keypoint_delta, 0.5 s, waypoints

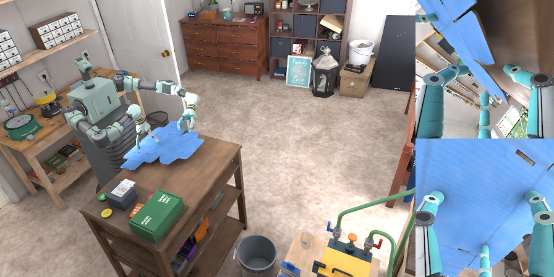R -552 1200 1632, 17 98 -10, -82 20 54, 142, tips 0 -82 146, 71 41 146, -71 41 146. L -296 1156 1655, -22 46 -86, 28 87 39, 67, tips 0 45 147, 35 -20 147, -34 -20 147. Base. Camera 2053, -8 60 80, 99 13 0

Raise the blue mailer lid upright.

R498505501494498499513499493t500503502i495501501m500494501 L500506499496492496501506502t500493499i498501499m502501499 B500500500
